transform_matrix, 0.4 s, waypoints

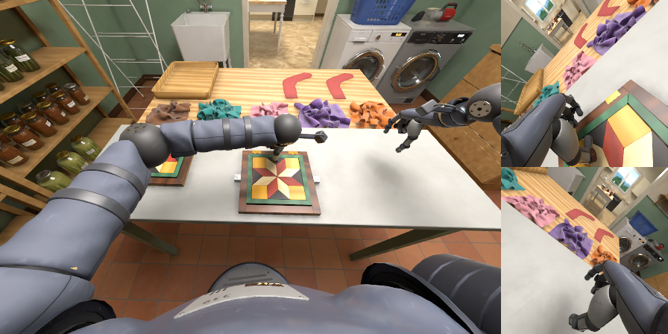R 471 -512 122, 0 1 -100, 99 -13 0, 48, tips 15 4 124, 15 89 124, 7 44 74, -10 40 66, -22 39 60. L 521 -136 39, -1 10 -100, -99 15 2, 25, tips 17 -20 108, 16 -76 110, 6 -43 74, -10 -41 65, -22 -40 58. Camera 124 -9 502, 60 -6 -80, -11 -99 0
right matrix: 0.128 0.992 0.000 0.471 0.992 -0.128 0.006 -0.512 0.006 -0.001 -1.000 0.122; gripper: 0.048; thumb: 0.015 0.004 0.124; index: 0.015 0.089 0.124; middle: 0.007 0.044 0.074; ring: -0.010 0.040 0.066; little: -0.022 0.039 0.060
left matrix: -0.154 -0.988 -0.009 0.521 -0.983 0.153 0.098 -0.136 -0.095 0.024 -0.995 0.039; gripper: 0.025; thumb: 0.017 -0.020 0.108; index: 0.016 -0.076 0.110; middle: 0.006 -0.043 0.074; ring: -0.010 -0.041 0.065; little: -0.022 -0.040 0.058

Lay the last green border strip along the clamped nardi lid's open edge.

right matrix: 0.129 0.992 0.002 0.471 0.992 -0.129 0.008 -0.512 0.009 0.001 -1.000 0.122; gripper: 0.047; thumb: 0.015 0.005 0.123; middle: 0.007 0.043 0.074; little: -0.021 0.039 0.059
left matrix: -0.154 -0.988 -0.010 0.512 -0.983 0.152 0.098 -0.072 -0.096 0.025 -0.995 0.071; gripper: 0.047; thumb: 0.016 -0.004 0.124; index: 0.015 -0.089 0.124; ring: -0.010 -0.041 0.064; little: -0.021 -0.040 0.059
